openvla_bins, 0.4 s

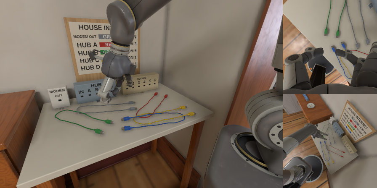R -116 11 508, -25 83 50, 26 -44 86, 33, tips 0 -31 158, 30 125 156, 0 26 160, -30 125 156. Base. Camera 1223, 1 -91 -42

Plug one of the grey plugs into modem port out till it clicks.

137 123 176 133 221 180 50 128 133 126 128 127 128 128 129 128 128 127 128 128 128 128
